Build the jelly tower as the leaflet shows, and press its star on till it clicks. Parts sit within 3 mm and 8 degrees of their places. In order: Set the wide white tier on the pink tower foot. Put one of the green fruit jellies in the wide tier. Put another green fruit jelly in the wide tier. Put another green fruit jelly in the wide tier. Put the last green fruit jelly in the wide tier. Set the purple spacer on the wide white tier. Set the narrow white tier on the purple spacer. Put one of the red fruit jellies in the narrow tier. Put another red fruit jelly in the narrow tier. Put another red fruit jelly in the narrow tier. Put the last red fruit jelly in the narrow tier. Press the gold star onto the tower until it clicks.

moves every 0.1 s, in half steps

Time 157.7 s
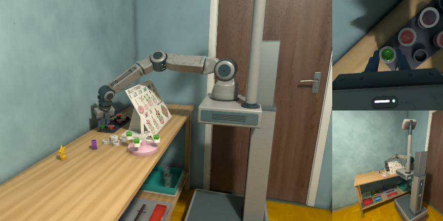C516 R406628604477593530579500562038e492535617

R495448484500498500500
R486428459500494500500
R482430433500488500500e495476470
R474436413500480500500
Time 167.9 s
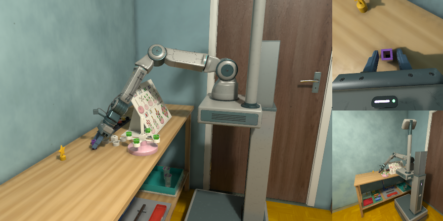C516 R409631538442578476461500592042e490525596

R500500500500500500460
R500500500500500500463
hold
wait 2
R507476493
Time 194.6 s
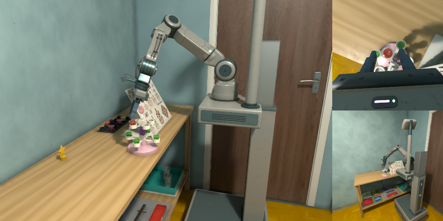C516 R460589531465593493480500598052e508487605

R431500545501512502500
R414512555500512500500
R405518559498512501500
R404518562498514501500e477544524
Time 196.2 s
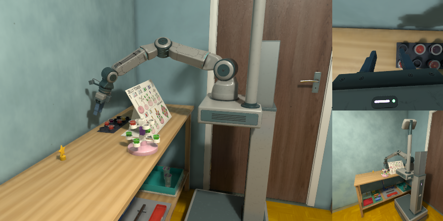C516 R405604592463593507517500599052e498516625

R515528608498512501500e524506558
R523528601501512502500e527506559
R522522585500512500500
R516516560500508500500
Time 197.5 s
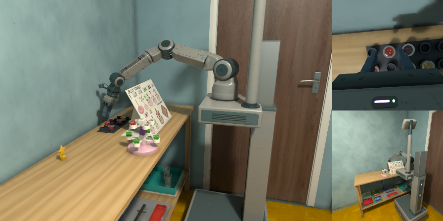C516 R410616617464593510527500596049e503520637

R500560504
R501554502
R500548500
R500530500
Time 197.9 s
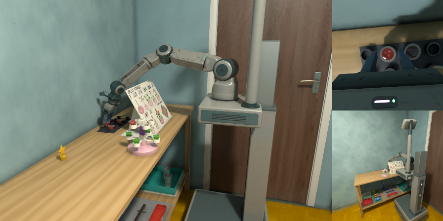C516 R409627617464593510527500596049e501527636

hold
hold
hold
hold
R500500500500500500497
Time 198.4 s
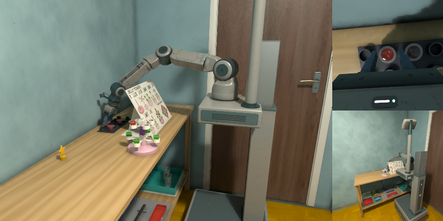C516 R409628618464593510527500596049e501527636

hold
R500500500500500500497
hold
R500500500500500500497
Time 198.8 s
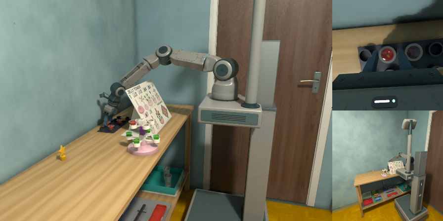C516 R409628618464593510527500596043e501528636

hold
R500500500500500500497
hold
hold
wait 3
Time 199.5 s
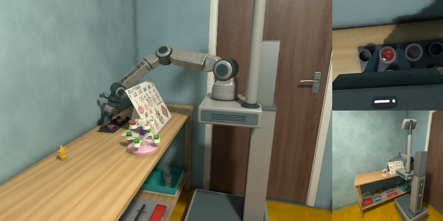C516 R409628618464593510527500596039e501528636

R499474494e504488502
R496448482e506472499
R487434452500498500500e496468479
R478442419500496500500e483476457
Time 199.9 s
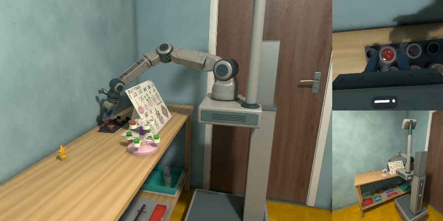C516 R409622615464593510527500596039e501523635

R470454399502494499500e476488442
R470462394502494499500e470498434
R471468393500494500500e472504433
R473466392501494502500e477502432
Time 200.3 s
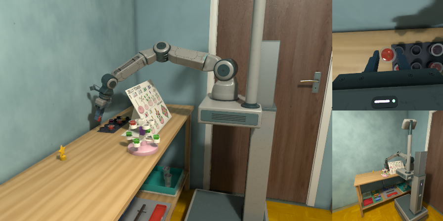C516 R402612593464593509523500597039e496522622

R481464389501492502500
R492462389500492500500
R514458397500494500500
R538456406498494501500
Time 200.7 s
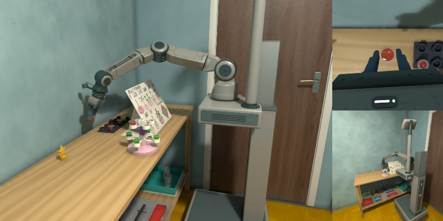C516 R401604570463593507518500598039e493520609

R567458423500492500500
R589462442499492498500e526432508
R603468465499494498500e533428522
R611472481499494498500e538426528
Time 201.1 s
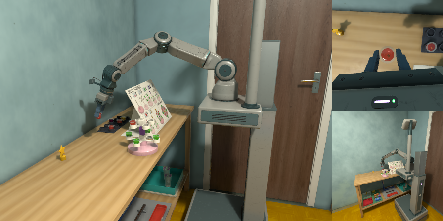C516 R417597557463593505513500599039e498506609

R614474490499494498500e544424525
R616476494499494498500e547428523
R617476495499494498500e549430519
R617476495499494498500e551434513
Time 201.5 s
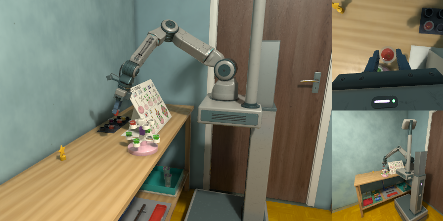C516 R440592556462593503509500600039e507491613

R616476497500492500500e553436509
R614476495499492498500
R616476497501494497500
R616478494501494497500
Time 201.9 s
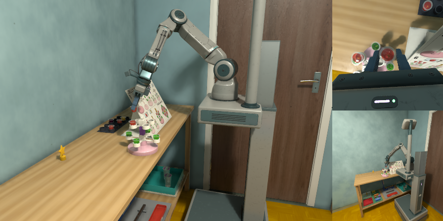C516 R460587555462592501504500600039e518478614

R614484495499494498500e555448494
R607492495499494498500e548460494
R577516499499494498500
R543536497
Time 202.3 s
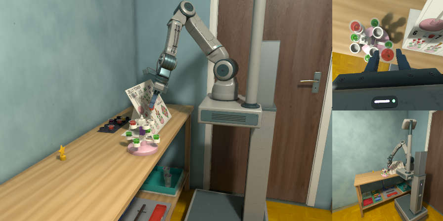C516 R484586553462592500499500600039e527470612

R515532498
R504514500
hold
hold
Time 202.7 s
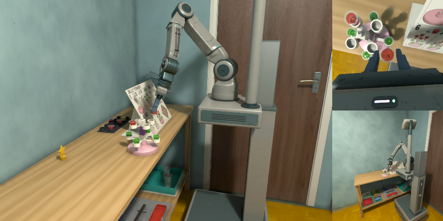C516 R486590553462593499499500600039e525472611

hold
hold
R492506476502500499500
R483514454
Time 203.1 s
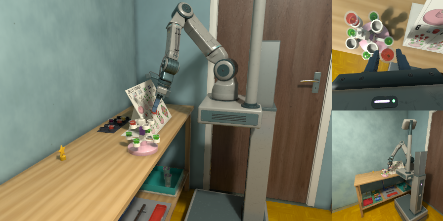C516 R485590552462593499499500600039e523472611

R477524441
R482530448
R489534467
R495538484e465536489
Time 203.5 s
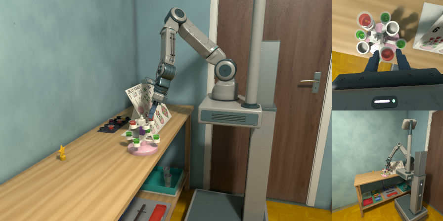C516 R482596542463593500499500600039e514480603

R498526497
R501510502
hold
hold
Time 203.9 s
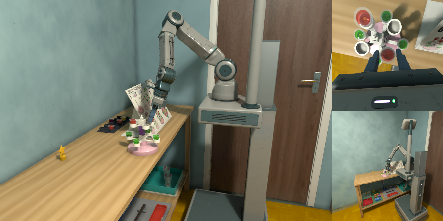C516 R481599541463593500499500600039e511483603

hold
R500500500500500500514
hold
hold
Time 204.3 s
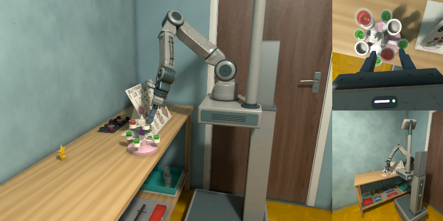C516 R481599541463593500499500600053e511483603

hold
hold
hold
hold
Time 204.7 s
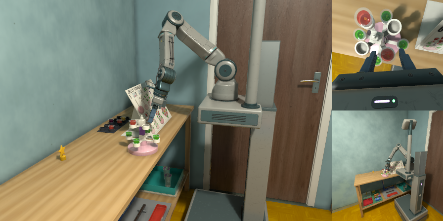C516 R481599541463593500499500600053e511483603

hold
R500472500
R496442500500502500500
R483418503499508498500
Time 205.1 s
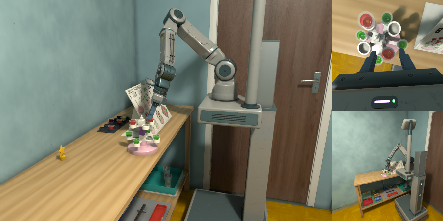C516 R481594541463593500499500600053e515479604

R466418507501516497500e539464521
R433450513500520496500
R405492517500522496500
R388520520500522496500
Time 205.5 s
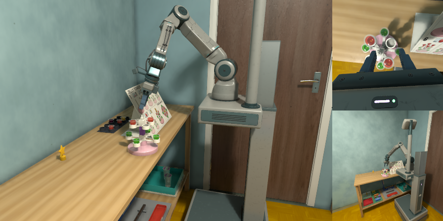C516 R472583543465594503510500600053e517477607

R385526520501520497500
R388524520499520498500e448562499
R389524522499520498500e450566498
R387524526499520498500e452566495
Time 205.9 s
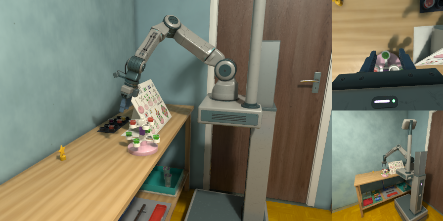C516 R447588548469595508526500596053e507489607

R389526529501520497500e456566490
R394526538499520498500e460566492
R401528550499520498500e466566498
R415530567499520498500
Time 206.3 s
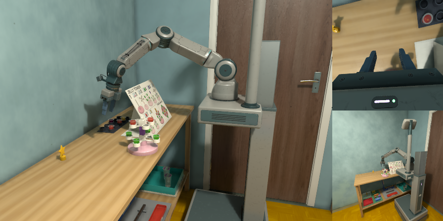C516 R425593555474596512540500592053e498503605

R430532584499520498500
R452530601499520498500
R473528608499520498500
R495526614499522498500e510512557
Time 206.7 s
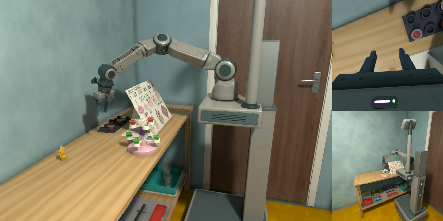C516 R415600574478596514552500585053e496511611

R511526613499522498500e517504565
R523524613498520497500e523498568
R529522611498520497500e527494566
R534522611498520497500
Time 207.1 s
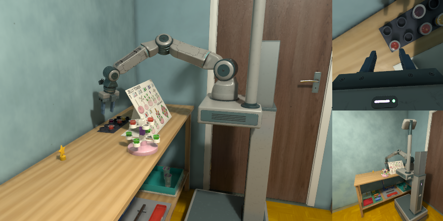C516 R418604594481597516563500578053e500511624

R534522611498520497500
R533522609496520498500
R531520603496520498500
R526516587499518498500e525508548
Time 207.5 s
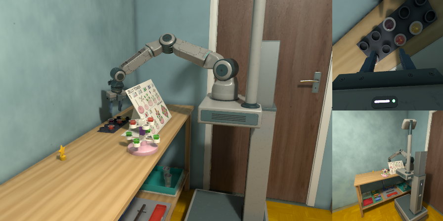C516 R424609617485598516573500568053e506510636

R520512566499512498500e519506535
R511508536499506498500e510506520
hold
hold
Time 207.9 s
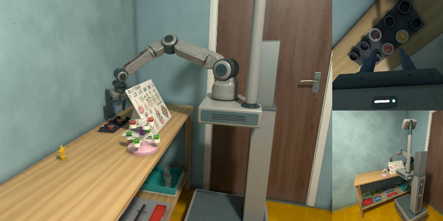C516 R428611628487598516578500562053e509512641

R500500500
hold
R500514500500500500496
R501538497
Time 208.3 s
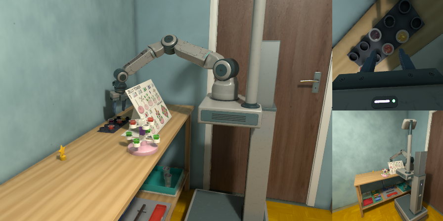C516 R428613628487598516578500562049e508512641

R502558496
R502562496
R501556497
R499552498
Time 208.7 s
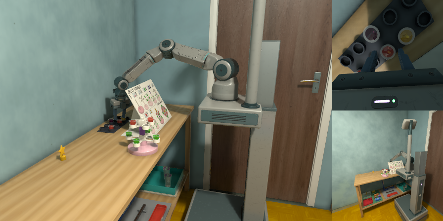C516 R428625628487598516578500562049e505518640

R500540500
hold
hold
hold
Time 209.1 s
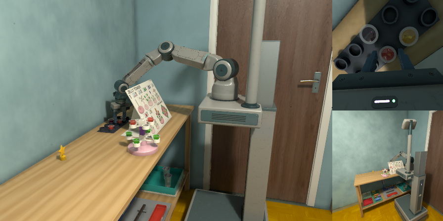C516 R428628628487598516578500562049e504522639

hold
R500500500500500500497
R500500500501500502496
hold
R500500500500500500497
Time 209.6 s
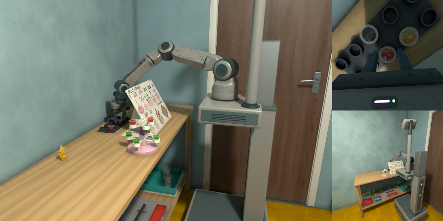C516 R428628628487598517578500562045e504521639

hold
R501500502500500500497
hold
R500500500500500500497
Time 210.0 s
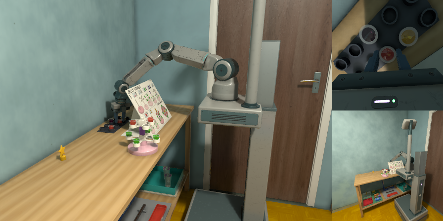C516 R428629628487598516578500562039e504521639

hold
hold
hold
hold
R500474500e509486506
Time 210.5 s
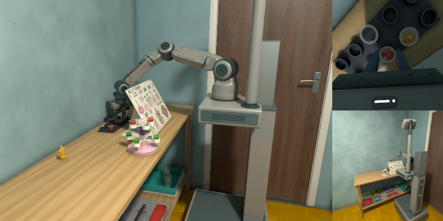C516 R428628628487598516578500562038e504521639

R500448500e514472508
R501436502
R502448499500498500500
R495456489500496500500
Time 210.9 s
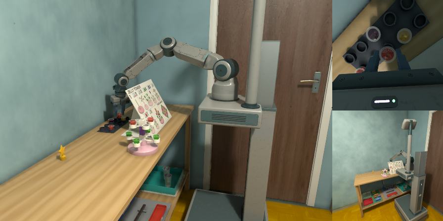C516 R428617628487598516578500563038e507515640

R491464470500494500500
R483472438500490500500
R475480410499488498500
R468482395500488500500e467508447
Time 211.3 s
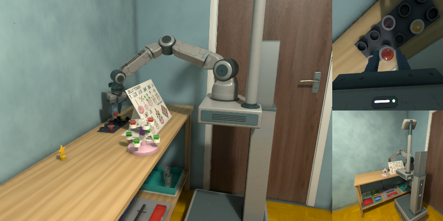C516 R424612614486598515573500568038e505512635

R468482392500488500500
R469482390500488500500
R469482390500488500500
R471482389500488500500
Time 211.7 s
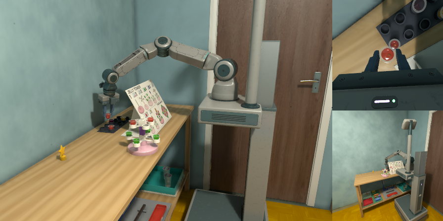C516 R417608592485598514567500574038e498514622

R476482390500488500500e475514433
R489478387500488500500e480510437
R503478387501486502500
R525474393501486502500
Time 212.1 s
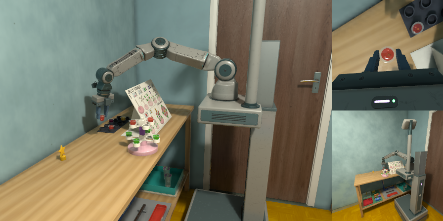C516 R416604569483598513560500580038e494516609

R546472403500488500500
R570470419497488499500
R585472433497488499500
R599472450500488500500e528440506
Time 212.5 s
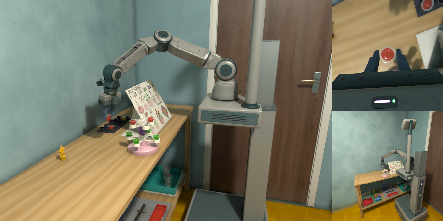C516 R430598553482598511553500585038e496506603

R606474462500488500500e531442512
R610476476499488498500e536440516
R612478483499488498500e537438515
R613478484499488498500e537442510
